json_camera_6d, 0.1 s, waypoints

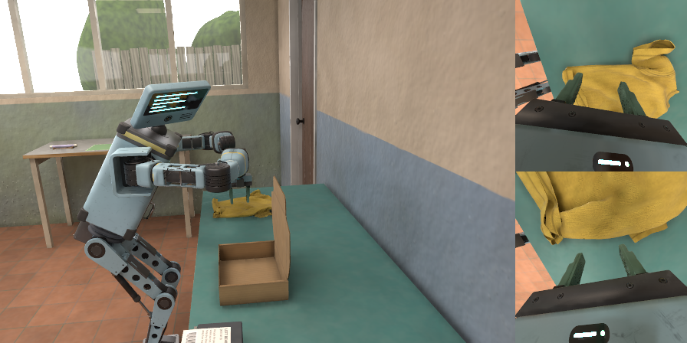R -81 132 1779, 3 96 27, 98 -8 18, 63. L -140 55 2007, 6 96 27, 99 -3 -12, 65. Base. Camera 693, -3 -96 -27
{"right": {"position": [-0.081, 0.132, 1.779], "rotation": [-0.193, -0.262, 0.946, 0.981, -0.077, 0.178], "gripper": 0.063}, "left": {"position": [-0.140, 0.055, 2.007], "rotation": [0.105, -0.279, 0.955, 0.993, -0.026, -0.117], "gripper": 0.065}, "base": [0.000, 0.000, 0.000]}

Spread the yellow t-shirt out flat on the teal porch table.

{"right": {"position": [-0.032, 0.132, 1.779], "rotation": [-0.262, -0.257, 0.930, 0.964, -0.104, 0.243], "gripper": 0.066}, "left": {"position": [-0.081, 0.031, 2.019], "rotation": [0.241, -0.278, 0.930, 0.969, 0.021, -0.245], "gripper": 0.076}, "base": [0.000, 0.000, 0.001]}
